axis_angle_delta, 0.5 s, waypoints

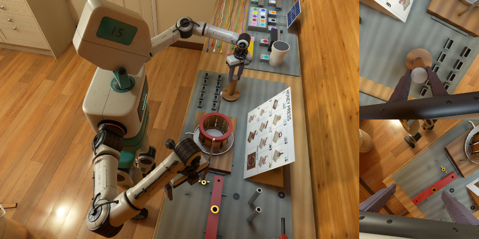R 360 -360 319, 0 0 -100, 79 61 0, 128. L 588 368 159, 0 0 -100, -90 -43 0, 41. Base. Camera 365 -685 1178, -5 58 -81, 100 9 0

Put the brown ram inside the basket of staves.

right position: 0.0 0.0 0.0
left position: 0.8 -2.2 5.4; gripper: 3.1
base: 0.0 0.0 0.0
